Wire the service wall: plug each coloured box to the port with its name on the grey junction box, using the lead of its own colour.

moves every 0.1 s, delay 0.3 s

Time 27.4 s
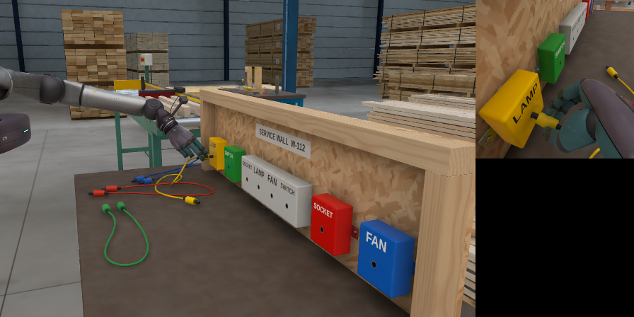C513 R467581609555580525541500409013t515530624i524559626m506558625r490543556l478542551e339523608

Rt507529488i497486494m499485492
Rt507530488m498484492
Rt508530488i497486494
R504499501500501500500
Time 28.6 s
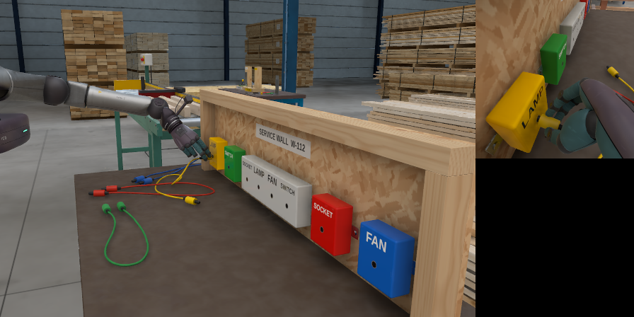C513 R470581610556580522537500407012t512531624i523558625m504558625r490543556l478542551e344524607

hold
hold
R502500501500500500500
R497499497
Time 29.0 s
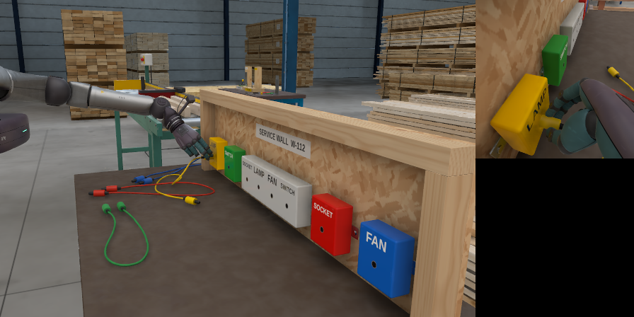C513 R471580610556580521536500407012t510532623i523557625m506560625r490543556l478542551e346525606

R497498496
hold
hold
hold
R500498498t504523492i498490496m499488495
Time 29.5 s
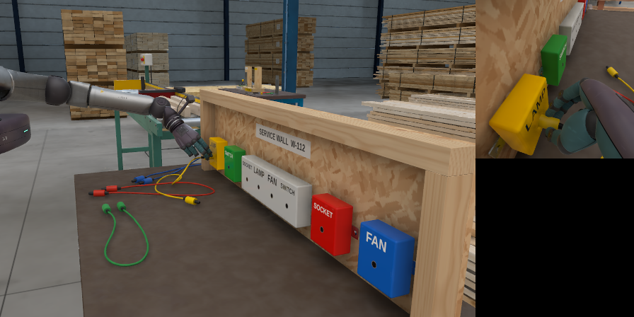C513 R471580610556580521536500407012t511531623i523557625m507560625r490543556l478542551e344524607

R501498498t501508498i499497499m500496499
Rt500499500i500501500m500501500
Rt500497500i500503500m500503500
R500499499t501496500i500506500m500505500
R499497499t503491500i500513500m500511500r500498504l501498503
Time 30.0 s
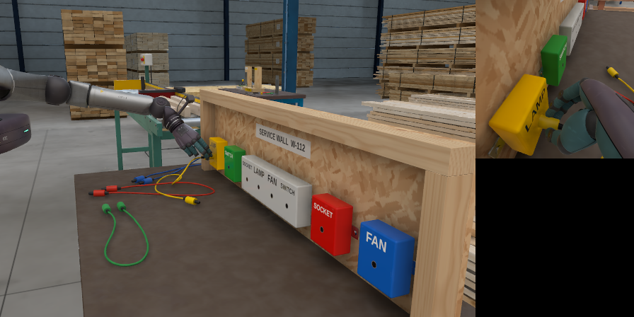C513 R471580610556580521536500407014t511530624i523557625m507560626r490543556l478542551e344524607

R493489495t504491500i501511500r500499504l500499503
R487480490500501500500t503497501r500498507l500499504e484492504
R482474481499505500500r500499504l500499502e483489505
R480474473498510500500r500500503l501498504e484492504
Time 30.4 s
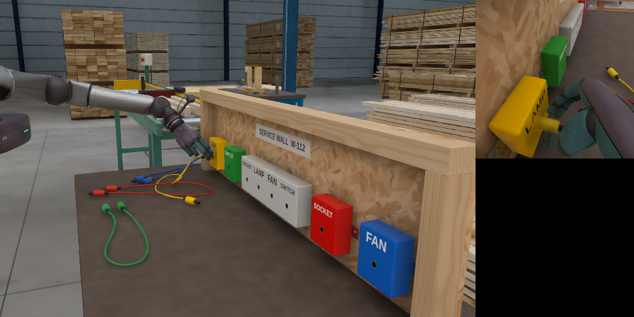C513 R471580609556580521536500407030t512522624i523567625m507568626r490542558l478541552e345524607

R481480465497516501500r500500502e491496502
R482486459497520501500l501499503e496502500
R485493456497523502500r500500502
R486499454497523502500r500500502l500500501
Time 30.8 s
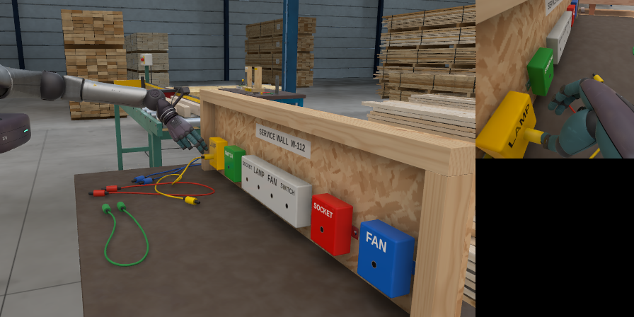C513 R465571601557581514527498404036t514521625i524571625m507572625r490541563l479539557e338520608

R488503453496523502500l500500501
R489506453496523503500
R491509454497523503500
R492511455497523503500e526510493
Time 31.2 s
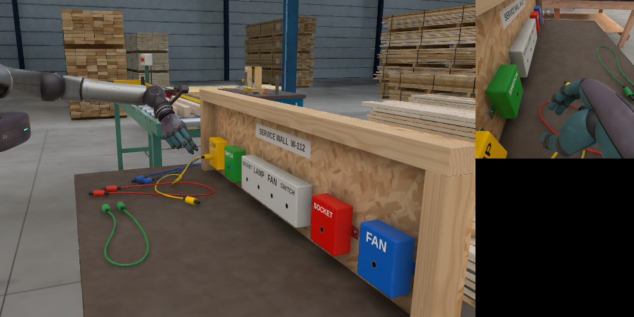C513 R461570587557582498504495400035t514521625i524571625m507572626r490541566l479539559e339521608

R492514455497523503500e528513491
R492516456497523503500
R492517456498523503500
R492519459499522504500
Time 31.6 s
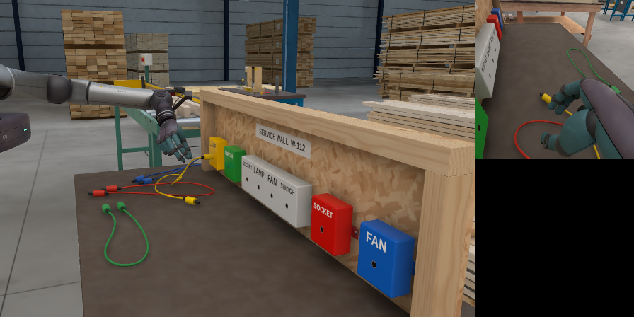C513 R457573571552583480477491403035t514521625i524571625m507572626r490541566l479539559e346523606

R492519462499518503500
R493518468499513502500
R494512479500508501500
R497506489
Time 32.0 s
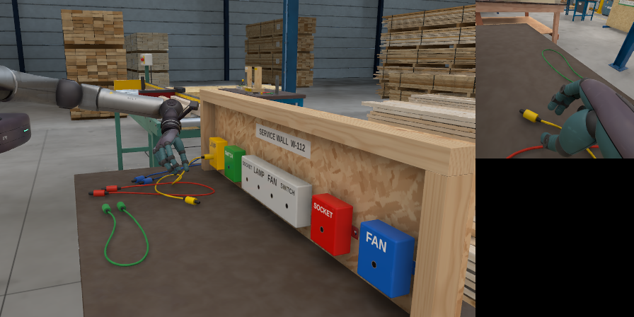C513 R455579556541584465452487413035t514521625i524571625m507572626r490541566l479539559e356527603

hold
hold
hold
R509505492
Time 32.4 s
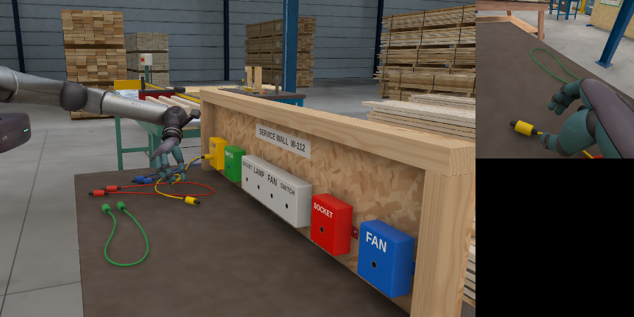C513 R453584549536585461444486418035t514521625i524571625m507572626r490541566l479539559e361529600

R519512486500501500500
R524520482500502500500e531515480
R523525483500502500500
R516524487
R509520492t501506500i500496501m500494500
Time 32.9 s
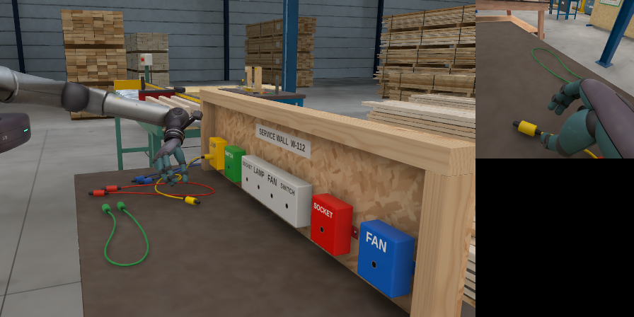C513 R456585547536585461444486418035t514521625i524571625m507572626r490541566l479539559e364529598

R504515496
R501511498t500506500i500496500m500494500
Rt500506500i500494500m500494500
Rt500505500i500494500m500494500
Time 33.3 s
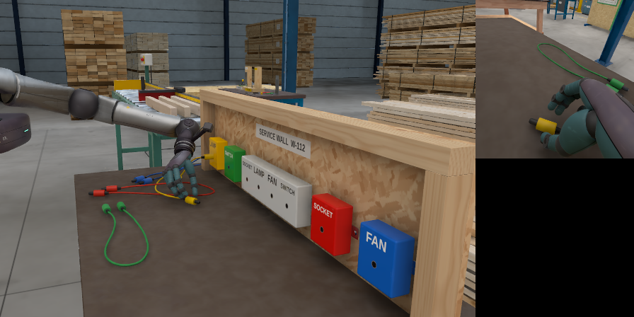C513 R462594543535585460443486419033t515522625i524571625m507571626r490541566l479539559e373534592

Rt500505500i500494500m500494500
Rt500501500i500493500m500499500
Ri500494499
Rt500508498i499497499m499495498
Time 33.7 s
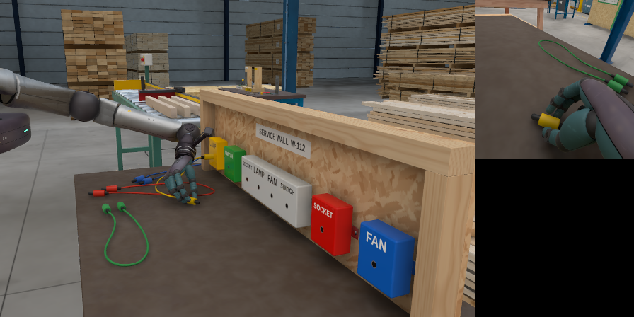C513 R463597542535585460443486419018t515530625i524564626m507562626r490541566l479539559e373536591

Rt501519494i498494497m499490496r500500497l500501498
Rt502528490i498490496m499487495l501500497
Rt503528489i498488495m499487494l501500497
R499498497i498487495r500500497l501501497
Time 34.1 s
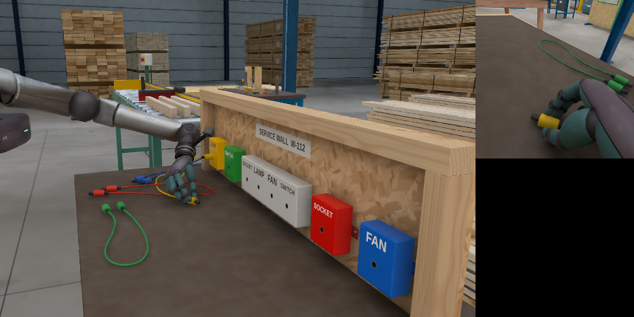C513 R463596542535585460443486419016t515530625i524560626m506561626r490541566l479539559e373536591

R503490488l500500497
R508481477500498500500t502526490m500486494r499500497l500500498
R513472464501492499500r499500497l500500498
R516468455501485498500e496489506
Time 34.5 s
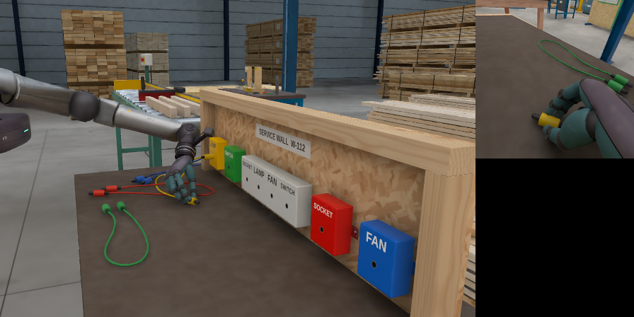C513 R463597542535585460443486419013t516533625i524560625m505560626r491541563l479539556e373536591

R519467449502479496500r500501497l500501498e497489506
R522469446502477496500e501485503
R525472444502476496500
R527475442502476496500
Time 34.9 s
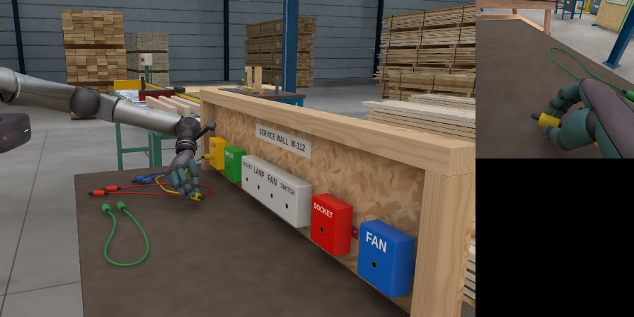C513 R468588530540585466452488413013t516532625i524560625m506560626r490541559l479540553e374531592

R530479442502475497500m499486493r500501499l500501499
R533483443503475497500
R539488447503476497500
R544493455503476497500
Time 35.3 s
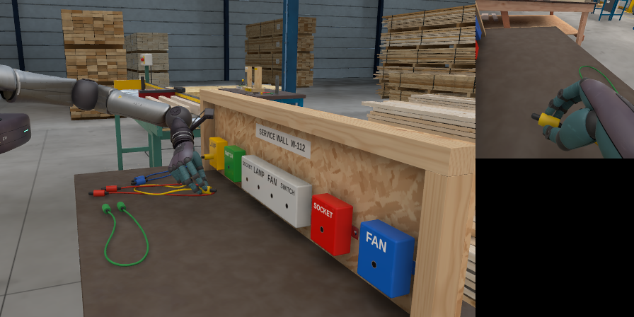C513 R477579512551584481477492403013t516533625i524560625m506561626r490541557l479540552e380522590

R544501482503476497500
R540507512503476497500
R529510539504477497500
R518510550503480498500
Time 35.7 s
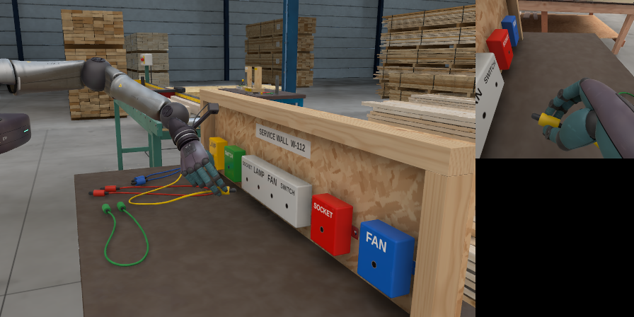C513 R489576498555583498502496400013t516532625i524560625m506560626r490542556l478541551e392508579

R508507548503487498500
R503506540501493499500
R500503526
hold
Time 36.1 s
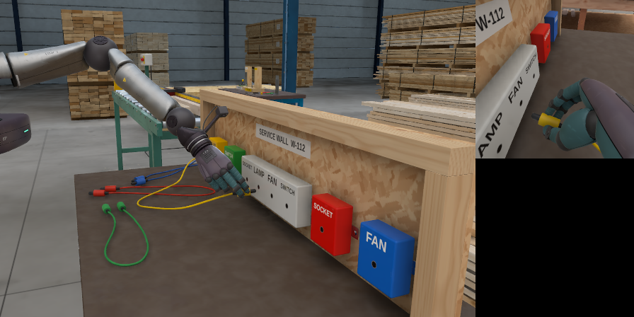C513 R500579506556582516529499404013t516532625i524560625m506560626r490542556l478541551e398494566

hold
hold
hold
hold
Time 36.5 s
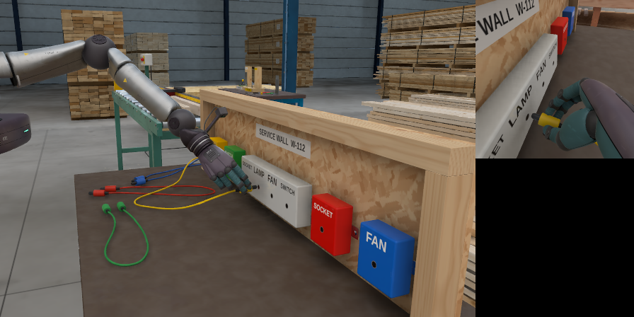C513 R501580517555581520534499406013t516532625i524560625m506560626r490542556l478541551e396494570

R500499501500499501500t502530487i497486494m499484492r500501499l500501500
R502499502500498502500t502531487i497485494
R505499502t502531486
R507499502500498501500
R508500502500499500500e501514503
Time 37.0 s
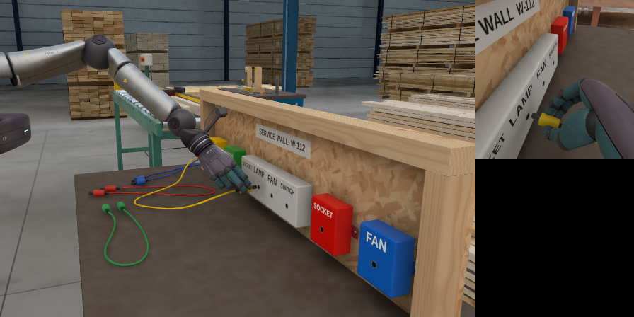C513 R501580517555581520534500406013t515533625i524560625m506560626r490542556l478541551e396494570

R508500502e501517504
R508500503500501500500e498521508
R508499504500503499500e497522509
R509498507500503499500e498525509
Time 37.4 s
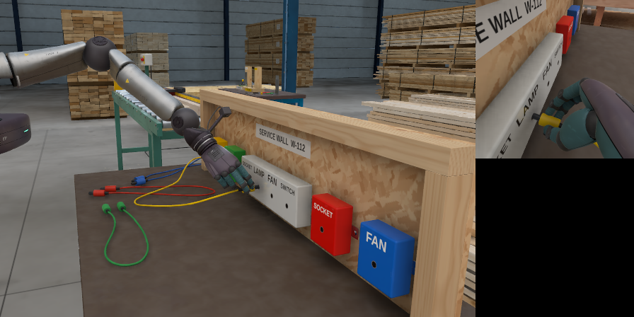C513 R504580518553582521536500407012t515533624i524559625m505560626r490543556l478542551e397496570

R508499508500503500500t505531487m500482491e496523509
R509498508500502500500e497519506
R510499509500502499500
R510499508t508531487
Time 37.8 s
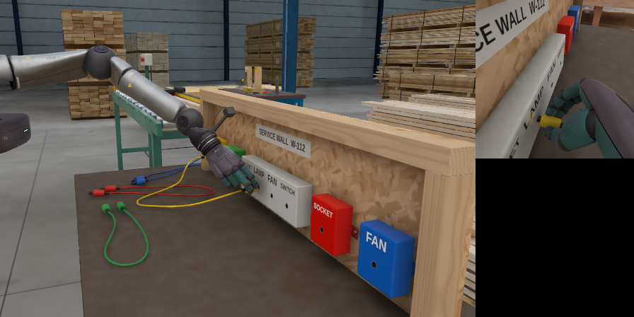C513 R506581519554582519534500406012t512533624i524559625m505561626r490543556l478542551e396504573

R510499508t508531487m501483492
R510500508501499499500
R507501506
hold
